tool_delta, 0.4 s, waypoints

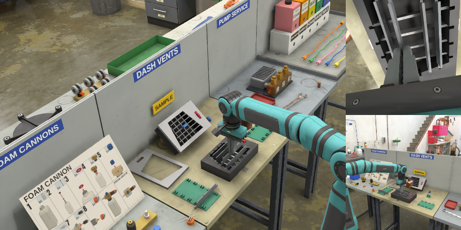R 146 1155 1370, 0 100 0, -78 0 63, 2. Camera 1234, -5 58 82, 100 8 0

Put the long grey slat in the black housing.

R501500505500500500498
